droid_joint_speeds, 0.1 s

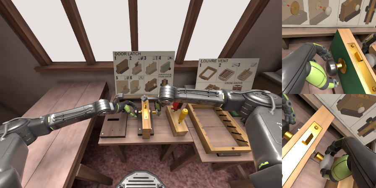R joints 84 36 -96 110 56 -80 76, 469 -110 96, -19 -7 -98, 98 3 -19, 38, tips 16 20 124, 24 73 125, 6 74 126, -10 43 56, -22 42 51. L joints 59 47 -80 112 49 -41 94, 467 37 88, -13 -71 -69, -98 -3 21, 59, tips 15 -10 125, 23 -83 125, 7 -84 125, -10 -40 66, -21 -39 59. Torso joints 419. Base. Head 0 43. Camera 106 0 593, 72 0 -69, 0 -100 0

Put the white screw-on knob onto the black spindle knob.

[0.00, 0.00, 0.00, 0.00, 0.00, 0.00, 0.00, 0.75, 0.000, 0.000, 0.000, 0.000, 0.000, 0.000, 0.000, 0.000, 0.000, 0.000, 0.000, 0.000, 0.000, 0.000, 0.000, 0.00, 0.00, 0.00, 0.00, 0.00, 0.00, 0.00, 0.47, 0.000, -0.019, 0.000, 0.000, 0.026, 0.000, 0.000, 0.025, 0.000, 0.000, 0.000, 0.000, 0.000, 0.000, 0.000, 0.000, 0.000, 0.000, 0.00, 0.00, 0.00]
